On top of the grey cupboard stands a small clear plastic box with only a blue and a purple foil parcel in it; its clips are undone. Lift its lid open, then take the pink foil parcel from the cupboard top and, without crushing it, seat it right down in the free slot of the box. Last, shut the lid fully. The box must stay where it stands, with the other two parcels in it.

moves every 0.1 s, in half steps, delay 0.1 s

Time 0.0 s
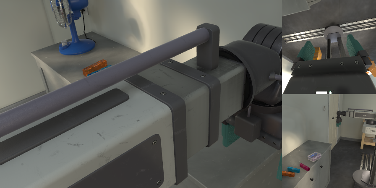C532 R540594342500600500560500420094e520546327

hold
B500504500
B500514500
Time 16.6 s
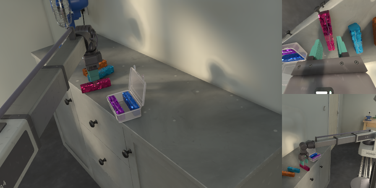C532 R437646527500600500469500595042e435598502

hold
R500502500
R500510500e500510500
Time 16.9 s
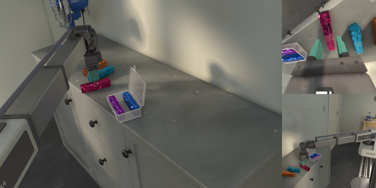C532 R437646527500600501469499595042e435598501

R500526500e500526500
R500536500e500536500
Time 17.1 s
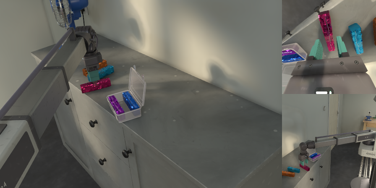C532 R437648527500600501469499595042e435598501

R500534500e500534500
R500520500e501520502
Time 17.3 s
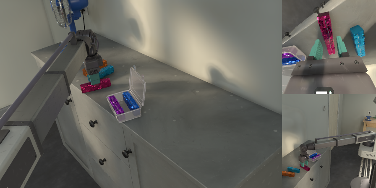C532 R437652527500600501469499595042e435602501

hold
hold
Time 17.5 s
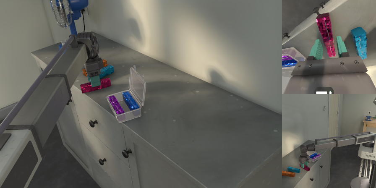C532 R437654527500600501469499595042e435605501

R500498500500500500497
R500500500500500500496
hold
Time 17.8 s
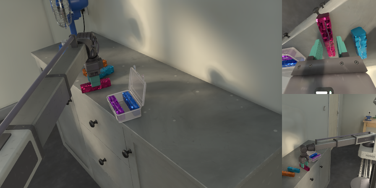C532 R437654527500600501469499595042e435605501

hold
R500500500500500500497
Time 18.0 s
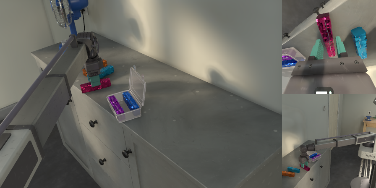C532 R437654527500600501469499595038e435605501

hold
R500500500500500500497
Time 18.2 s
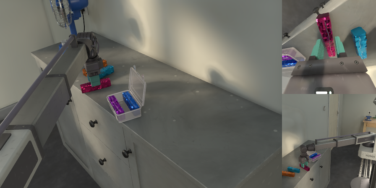C532 R437654527500600501469499595035e435605501

hold
R500500500500500500497
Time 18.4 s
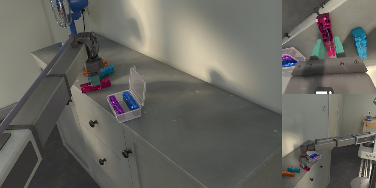C532 R437654527500600501469499595032e435605501

hold
R500500500500500500497
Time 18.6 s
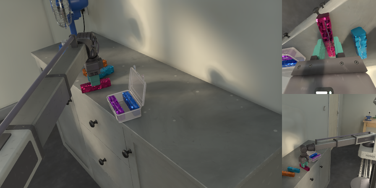C532 R437654527500600501469499595029e435605501

hold
hold
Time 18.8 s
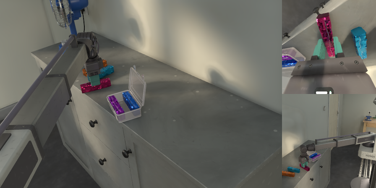C532 R437654527500600501469499595027e435605501

hold
R500498500
R500486500e501486502
R500470500e501470502
